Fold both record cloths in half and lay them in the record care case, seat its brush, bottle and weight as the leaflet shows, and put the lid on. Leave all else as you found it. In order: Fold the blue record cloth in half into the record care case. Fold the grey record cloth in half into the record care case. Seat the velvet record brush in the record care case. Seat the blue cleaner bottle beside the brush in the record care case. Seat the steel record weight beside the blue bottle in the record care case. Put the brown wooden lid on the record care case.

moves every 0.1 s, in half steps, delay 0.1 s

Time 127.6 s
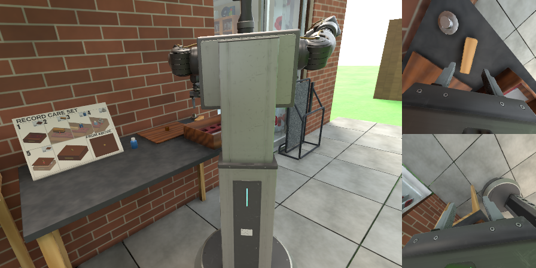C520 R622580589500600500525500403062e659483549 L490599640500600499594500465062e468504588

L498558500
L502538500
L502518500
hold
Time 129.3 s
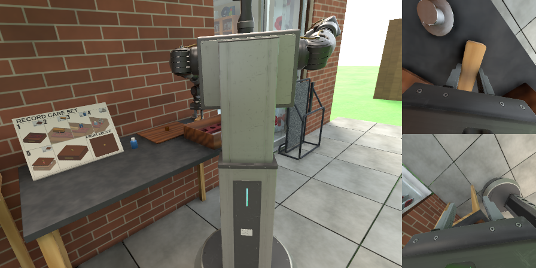C520 R622580589500600500525500403062e659483549 L490617640500600500594500465035e472518588

L500502500500500500490
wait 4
L500486500
L500468500
L500436500
L499410496
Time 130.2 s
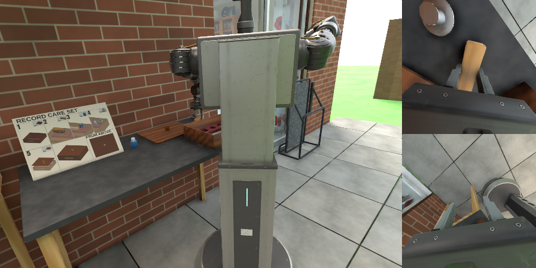C520 R622580589500600500525500403062e659483549 L490613640500600500594500465035e470514588

L501388490500502500500
L500386476500506500500
L501408449500512500500
L501434421500518498500e422436477
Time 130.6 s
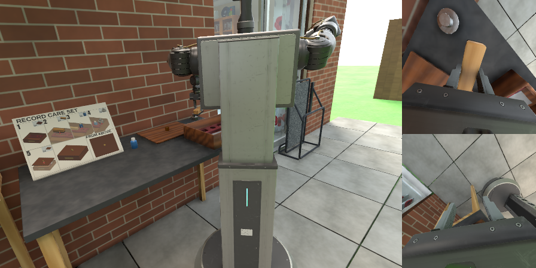C520 R622580589500600500525500403062e659483549 L490593637499600501593501463035e460500586

L500464391498524498500
L499484369498528498500
L501496356498532500500
L503498354498532500500e437490473
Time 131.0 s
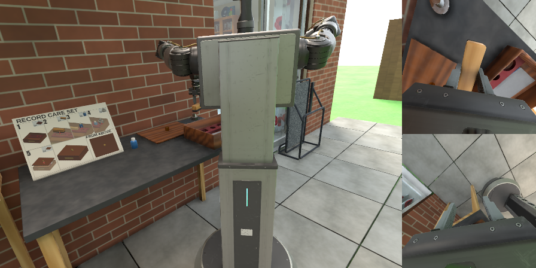C520 R622580589500600500525500403062e659483549 L490587616500600501585500448035e444493580

L503500352498532500500e452490477
L503502354498532500500e467492483
L503512366498530500500
L501526385496526501500
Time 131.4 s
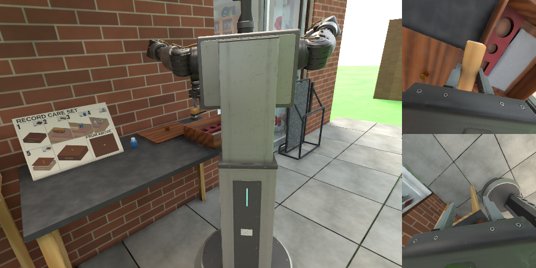C520 R622580589500600500525500403062e659483549 L491587589500600502572501431035e437492577

L501550413496518499500
L502570443498512498500
L500582470500506500500
L500580488e514560510
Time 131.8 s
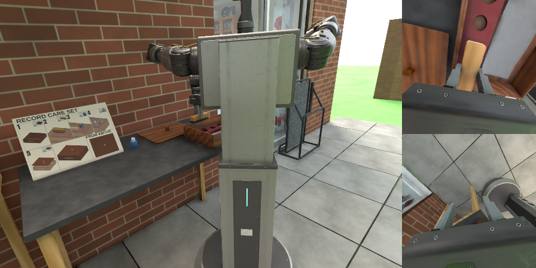C520 R622580589500600500525500403062e659483549 L491597573500600500564500423035e438502578

L499562496e509544507
L500540500500500500500
L500518500
hold
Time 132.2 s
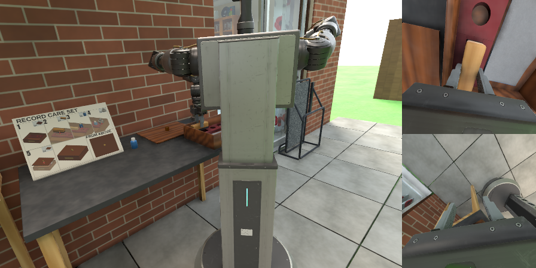C520 R622580589500600500525500403062e659483549 L491608573500600500563500423035e439509579

hold
hold
L500502498
L497504496
L497508496
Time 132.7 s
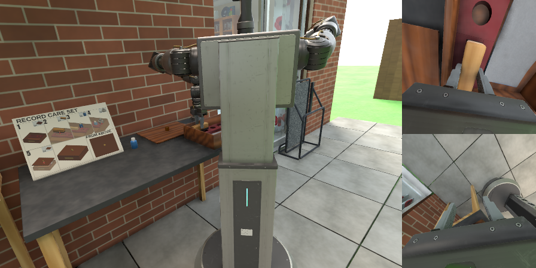C520 R622580589500600500525500403062e659483549 L491609573500600500563500423035e439509579

L498510498
L500512498
L500510500
L500510500
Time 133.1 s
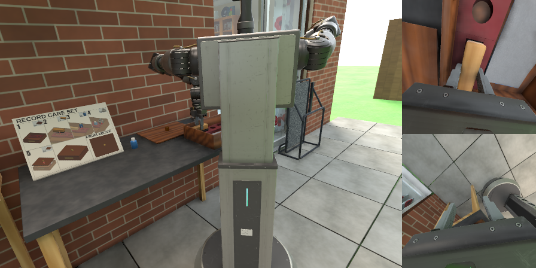C520 R622580589500600500525500403062e659483549 L491611572500600500563500423035e439511579

L500510500
L500512500
L500512500
L500510500
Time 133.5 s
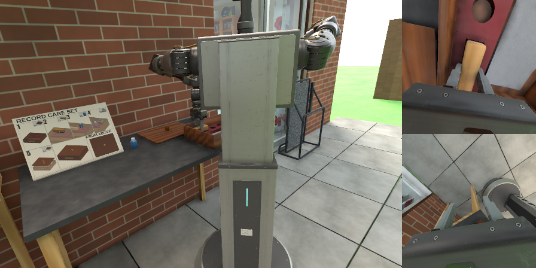C520 R622580589500600500525500403062e659483549 L491613572500600500564500423035e439513579

L500510500
L500508500
hold
hold
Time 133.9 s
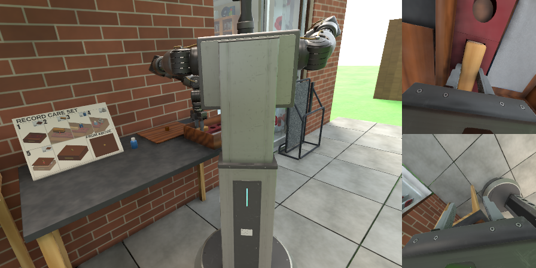C520 R622580589500600500525500403062e659483549 L491615572500600500563500423035e439514579

L500502498500500500510
L500502498500500498509
hold
hold
L500502500500500500500
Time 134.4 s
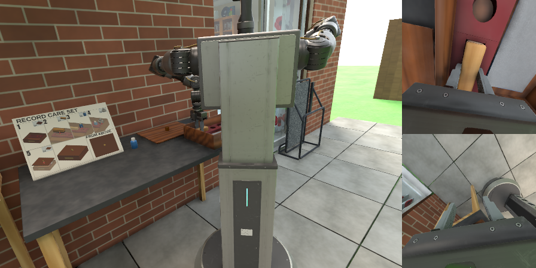C520 R622580589500600500525500403062e659483549 L491615572500600500563500423035e439514579

hold
L500500500
hold
hold
hold
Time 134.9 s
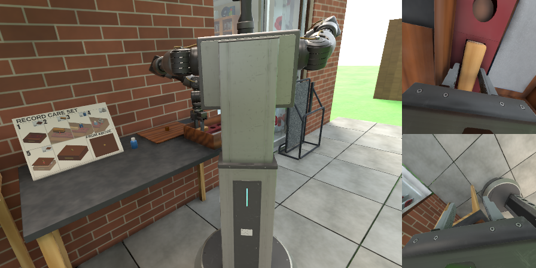C520 R622580589500600500525500403062e659483549 L491615572500600500563500423044e439514579

L500490500
L500478500
L500456500
L500438498
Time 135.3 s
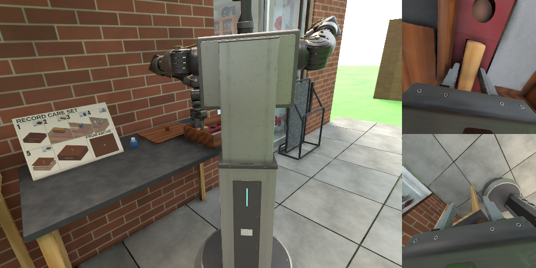C520 R622580589500600500525500403062e659483549 L491611572500600500563500423044e439511579

L502418500e493434497
L502410500e493424495
L500412500e491428491
L500424498e495440491
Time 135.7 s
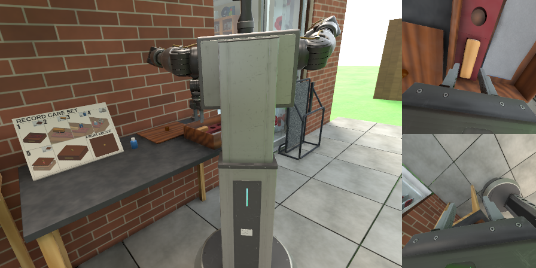C520 R622580589500600500525500403062e659483549 L491595572500600500563500423044e437498578

L500444500e493456491
L500464500e497470494
L500484500
L500494500
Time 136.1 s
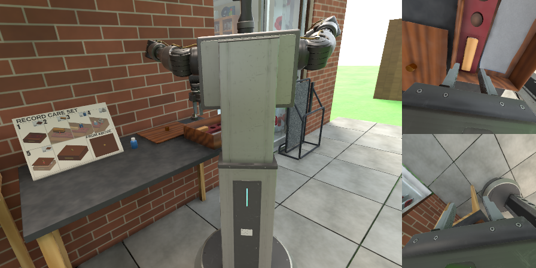C520 R622580589500600500525500403062e659483549 L491586572500600500563500423044e436492576

L500500500
hold
hold
B496500504
B484500515
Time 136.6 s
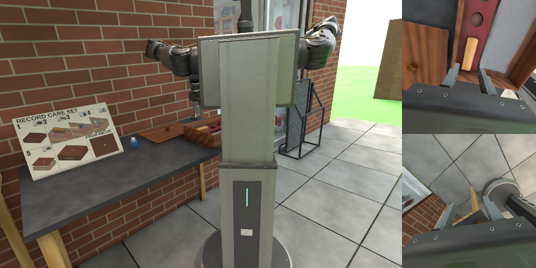C520 R622580589500600500526500403062e659483549 L491587572500600500564500423044e436492576

B468499531
R495494491 L495496491 B455498545
R490490489 B448497552
L494496487 B449498550
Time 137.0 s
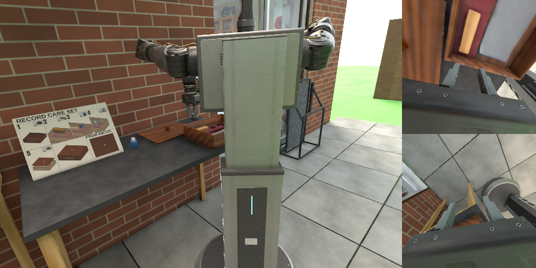C520 R605580581500600500537500407062e647483545 L477587549500600500572500431044e422492546

R500498498 B458498541
B471499528
R508510511
R507506509 L504504512
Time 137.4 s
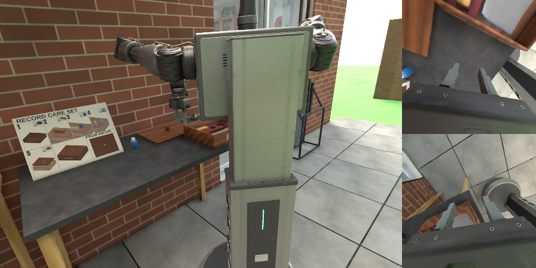C520 R593580572500600500545500411062e638483542 L468586528500600501578500437044e414492522

hold
hold
hold
hold
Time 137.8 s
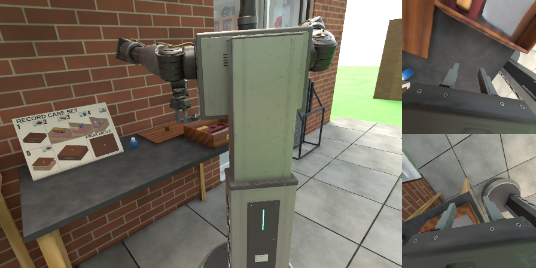C520 R594580573500600500544500410062e639483541 L469586530500600500578500437044e414492523

hold
hold
L486500504500502500507
L468500505500502500516
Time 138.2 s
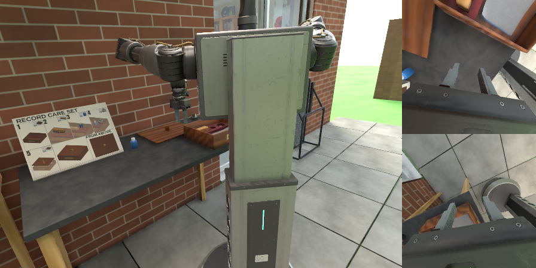C520 R594580573500600500544500410062e639483541 L468587530500600500577500436044e414492523

L438500507500504500500
L411500511500506500510
L385500517500508500500
L370500521500510500500e421508404
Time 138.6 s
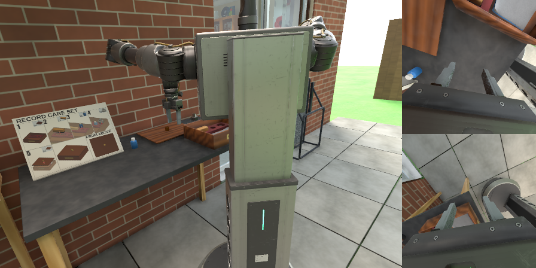C520 R594580573500600500544500410062e639483541 L453586532500600500575500434062e401494511

L362500522500510500500e432508405
L359500520500512500500e445512413
L359500520500512502500e457512425
L361500520500510502500
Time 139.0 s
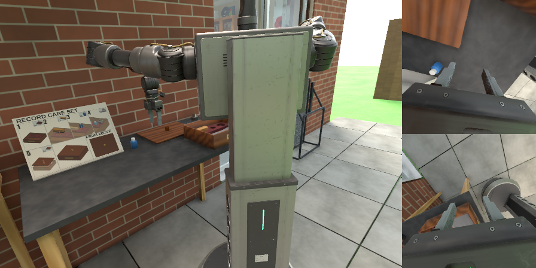C520 R594580573500600500544500410062e639483541 L426587536501600499570499428062e390496493

L368504521500510502500
L376512520500510502500
L395530517500508502500
L421546514502506502500
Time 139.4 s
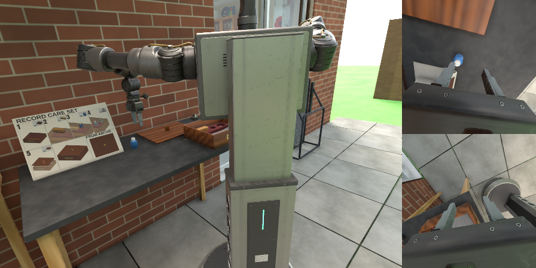C520 R594580573500600500544500410062e639483541 L402589540501600499565499424062e386499486

L455562509
L479568505
L494558503
L498538502
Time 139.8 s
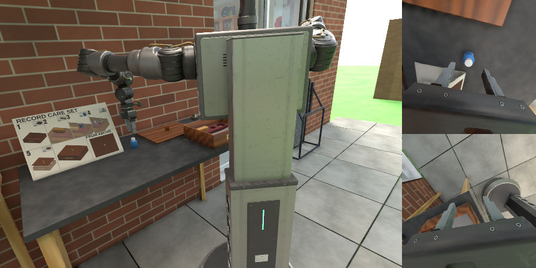C520 R594580573500600500544500410062e639483541 L395601541500600500564500423062e386504488

L502520500
hold
hold
hold
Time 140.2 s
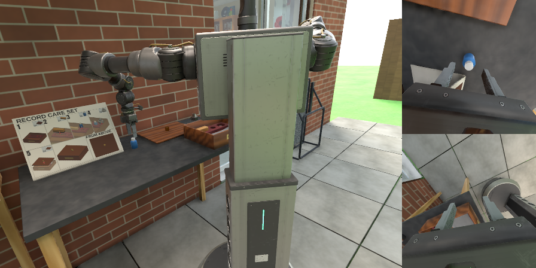C520 R594580573500600500544500410062e639483541 L395604541500600500564500423062e387505488

L500514502
L500530500
L500550500498500500500
L500560500
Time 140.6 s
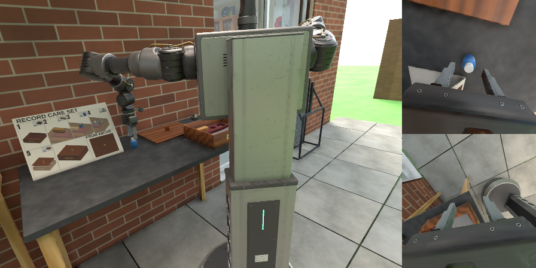C520 R594580573500600500544500410062e639483541 L395609541500600500564500423062e387507490

L500554500
L500536498500500500460
L500516500502500500460
L500508498502500500460
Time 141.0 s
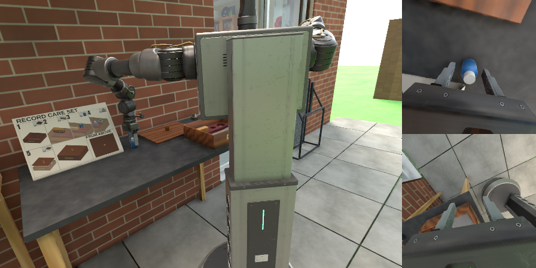C520 R594580573500600500544500410062e639483541 L395617541500600499564499423060e389511492

L500502500500500500460
L500500500500500500460
L500500500500500500490
L500500500500500500490
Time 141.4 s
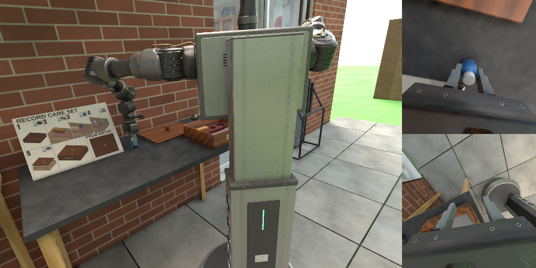C520 R594580573500600500544500410062e639483541 L395617541500600500564499423034e388511492

L500500500500500500490
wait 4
L500488500
L500474500
L500450500
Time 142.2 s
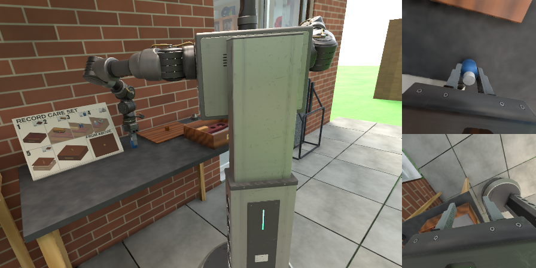C520 R594580573500600500544500410062e639483541 L395615541500600500564500423034e388510492

L500428500
L502408500
L504400497
L515406494
